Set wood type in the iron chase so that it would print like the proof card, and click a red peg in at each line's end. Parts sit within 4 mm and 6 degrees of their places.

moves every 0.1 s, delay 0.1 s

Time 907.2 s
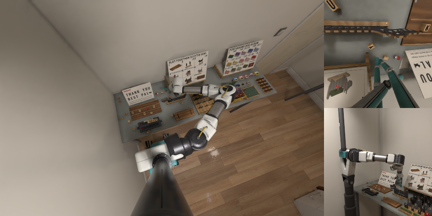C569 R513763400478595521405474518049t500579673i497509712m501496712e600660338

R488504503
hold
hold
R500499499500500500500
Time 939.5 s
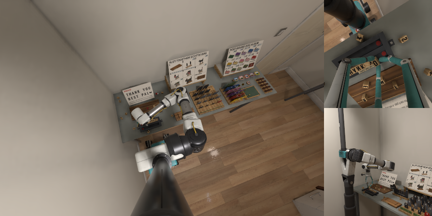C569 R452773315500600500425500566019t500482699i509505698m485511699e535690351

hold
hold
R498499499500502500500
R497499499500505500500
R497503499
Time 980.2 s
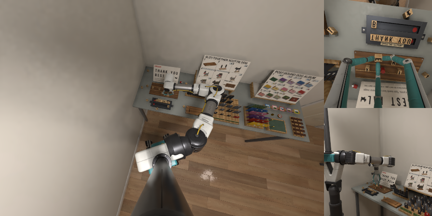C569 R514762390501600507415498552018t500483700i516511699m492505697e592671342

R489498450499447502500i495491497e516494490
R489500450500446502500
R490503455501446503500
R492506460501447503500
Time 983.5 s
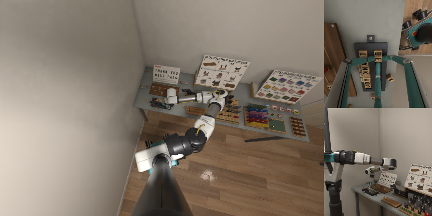C569 R510779365488599503432494427018t500483700i517510699m492505697e600675336

R498498499t500501499i498498499
R498497499t500499500i501500500m499500500
R498496499i501501500m499501500
R500489498t500498500i502501500m498501500
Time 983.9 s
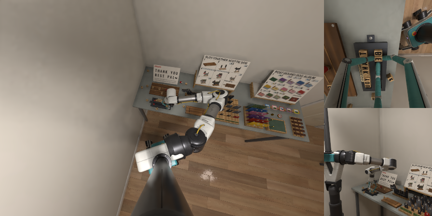C569 R509779365488599503432494427020t500481699i518511699m491505697e600675336

R500482498500501500500t500498500i502501500m497502500
R491477501499503499500t500494500i505502500m492504501
R477478505499506498500t500497500i502501500m493504502
R457482512498510497500t500497500i502500500m492504502
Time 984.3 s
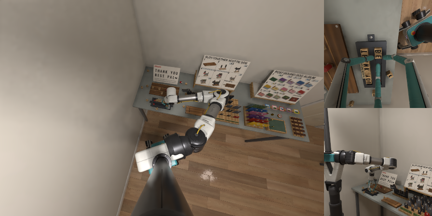C569 R509775365488599503431494428027t500479700i520513699m488507697e600673336

R442487516498513496500i499499500m495503501e446503534
R431491519497515496500m496502501e434505536
R427495520498516496500e428506533
R425497521498517496500
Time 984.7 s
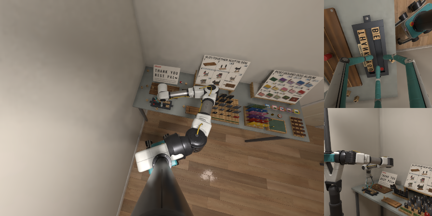C569 R491770371493600502421495439036t500476700i521512699m480512699e585674346

R426499520499517496500
R427502519499517496500
R432505518499516496500
R446510514500513497500
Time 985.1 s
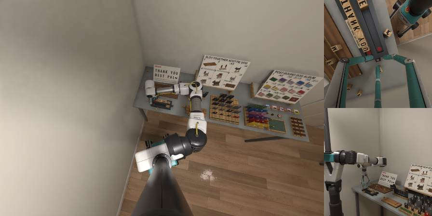C569 R468770377498600500411498455036t500476700i521512699m479512699e560677354

R461513510500509498500
R478511505501505499500
hold
hold
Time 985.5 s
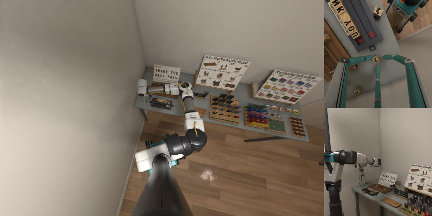C569 R457774381500600500407500464036t500476700i521512699m479512699e543680355

hold
hold
R500505498
R500512498
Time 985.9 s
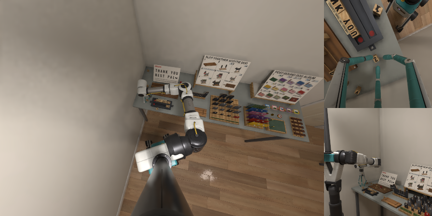C569 R456775381500600500406500465036t500476700i521512699m479512699e542681354

R500516498e497506498
R500516499t500503500i498498500m503499500
R500513499t500505500i493496500m504498500
R500510499t500505500i496497500m504498500
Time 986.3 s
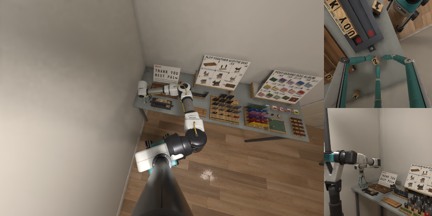C569 R456780381500600500406500465033t500477700i520511699m480511699e541682354

Rt500505500i496498500m504497500
Rt500501500i499500500m501499500
Rt500504498i494497498m506496498
Rt500505498i493496498m507495497
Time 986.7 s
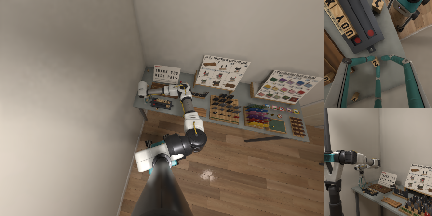C569 R456782381500600500407500464026t500481700i515509699m483510700e540684353

Rt500506498m508495497
Rm506494498
Rm505493498
hold
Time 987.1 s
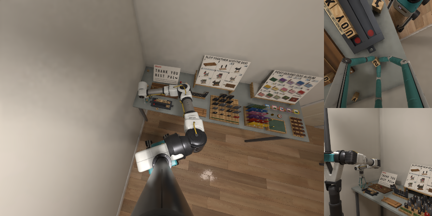C569 R456782381500600500407500465019t500482699i509505698m485511699e540684353

R500493498500501500500
R500481498500503500500
R505471497500511500500
R513465494500524500500m504492498
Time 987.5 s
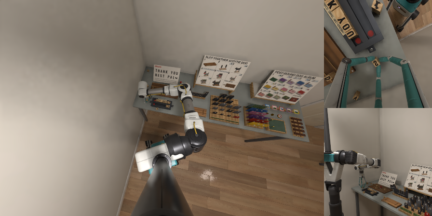C569 R456779381500600500406500466018t500482699i509505698m485511699e541683354

R527469490500536500500
R541474486500546500500e546493499
R553483482500550500500e558496494
R561490480499553500500e563499489
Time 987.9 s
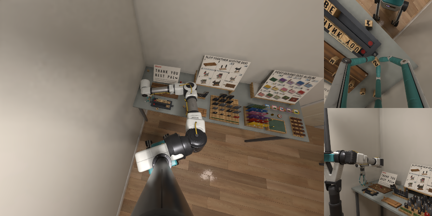C569 R466770378500600501400500505019t500482699i509505698m485510699e551680354

R564495478499553500500e565502484
R565498477499554500500e564503480
R563501478500553499500
R560504479500553499500
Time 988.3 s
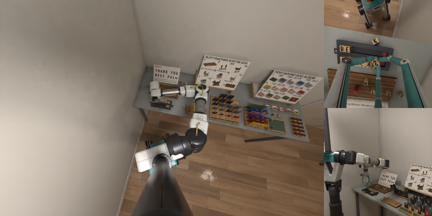C569 R483768372500600500416499554019t500482699i509505698m485510699e571680350

R551508481499548499500
R539513485499540500500
R524512491500529500500
R512509495
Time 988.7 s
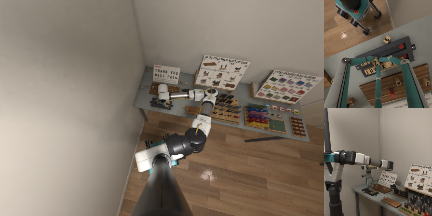C569 R501771366500600500460500592019t500482699i509505698m485510699e587682342

hold
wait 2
R500499498
R500500498
R499503498500503500500
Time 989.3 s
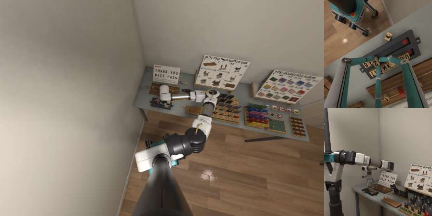C569 R503773366500600500469500595019t500482699i509505698m485510699e589683340

R499507498500506500500m504492498
R499509498
R499509499
R500509499
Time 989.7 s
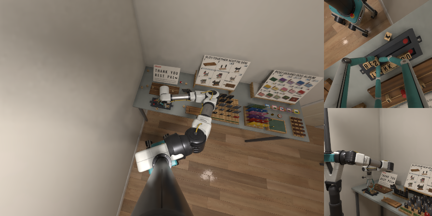C569 R503775366500600500473500596019t500482699i509505698m484510699e589684340

R500508499
R501508498
R502506498
R503504498
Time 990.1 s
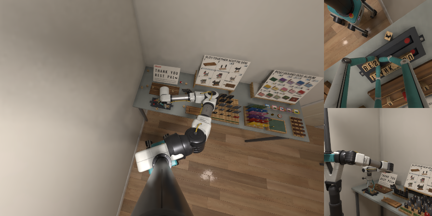C569 R504778366500600500474500597019t500482699i509505698m484510699e589685340

R504503497
hold
hold
hold
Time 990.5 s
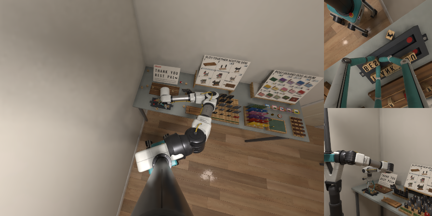C569 R505779365500600500474500597019t500482699i509505698m484510699e590686339

hold
Rt500503500m502496499
R499497499t500499500m500499500
Ri501501500m499500500
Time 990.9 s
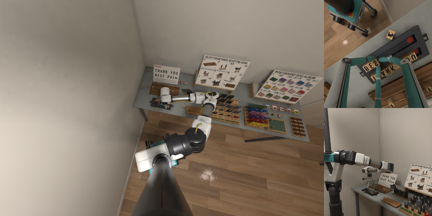C569 R505779365500600500474500597019t500482699i509505698m484511699e590686339

R499495499t500498500i502501500m498500500
R500488499500501500500t500498500i503502500m498501500e503490502
R504479499500501499500t500497500i503502500m497501500e507487501
R517473498502503497500t500494500i510506501m495503500e515482497
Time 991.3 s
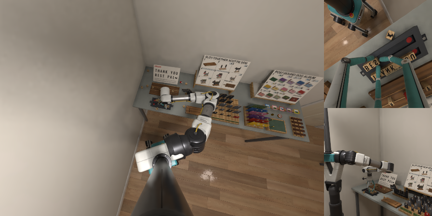C569 R505777365500600500474500597024t500479699i511506698m481512700e590685339

R532474497503504495500t500496500i510506501m496502500e524483490
R551480495506506492500t500497500i509505501m498501500
R565486495507508489500i504502501
R575492494509510488500i502501501
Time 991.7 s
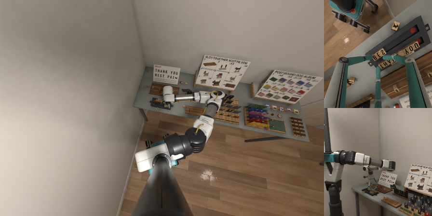C569 R514771365504600503478498598038t500474699i521512699m477514700e597680337

R578497494509510487500
R579501493510510487500
R575506493510510487500
R562510495509508490500
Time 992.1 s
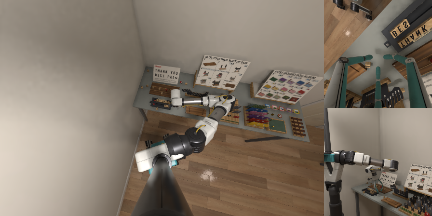C569 R539769364518598512488490599040t500474699i523513699m477514700e609676327

R546514496506506492500
R526512497e511494489
R512507499e505497495
R503502499501500499500e502497498
